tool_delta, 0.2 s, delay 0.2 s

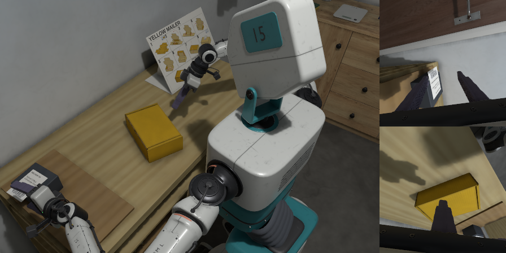R -56 884 1019, -49 86 -16, 1 -18 -98, 0. L -511 861 564, -80 35 49, -29 -94 19, 80. Base. Camera 1025, 0 70 71, 100 0 0

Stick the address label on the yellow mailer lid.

R500500500500500500501 L503477513490500500460
